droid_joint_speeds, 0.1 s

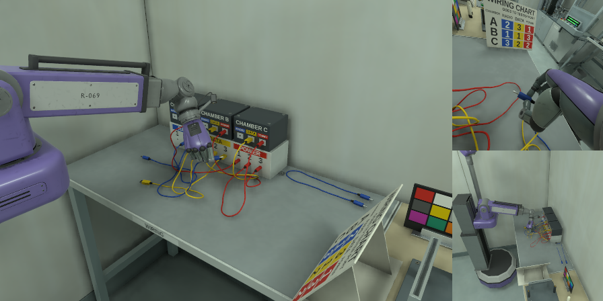R joints -2 76 32 -35 -87 138, 551 -100 894, 27 -10 -96, -56 -83 -7, 0, tips 18 36 104, 19 58 104, 7 33 70, -8 29 65, -17 31 57. Torso joints 714. Base. Camera -87 -808 1423, 62 63 -46, 71 -71 -2

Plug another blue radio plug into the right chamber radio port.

[-0.15, 0.07, 0.059, -0.10, 0.47, -0.55, 1.00, 0.000, 0.000, 0.000, 0.000, 0.000, 0.000, 0.000, 0.000, 0.000, 0.000, 0.000, 0.000, 0.000, 0.000, 0.000, 0.000, 0.000, 0.000, 0.00]
